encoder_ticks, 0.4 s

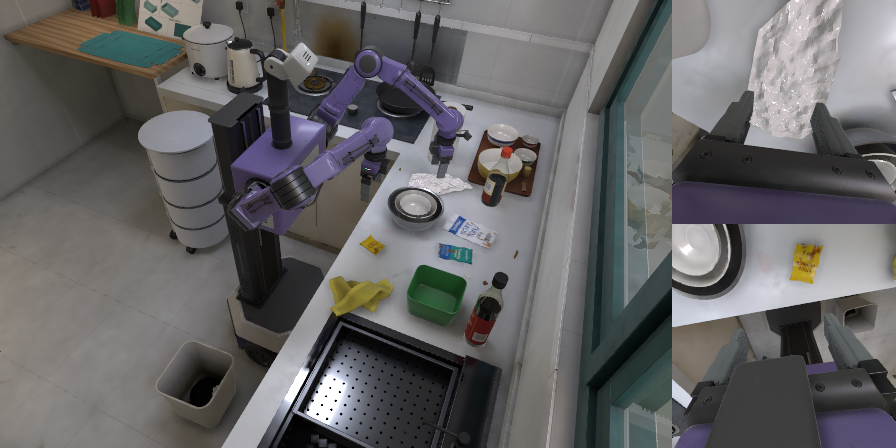R joints 138 18 78 103 102 104 -135, 359 13 984, 0 0 -100, 0 -100 0, 94. L joints 157 18 -4 98 0 -70 -131, 498 360 869, -2 3 -100, 51 -86 -3, 70. Torso joints 574. Base. Camera 696 -1030 1899, -29 65 -70, 91 42 2
3615,2258,2934,3217,3211,3231,512,94,3833,2252,2002,3164,2048,1255,559,70,574,0,0,2048

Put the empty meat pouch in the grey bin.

3615,2258,2933,3216,3211,3231,511,94,3821,2272,2012,3173,2027,1296,527,70,574,0,0,2048
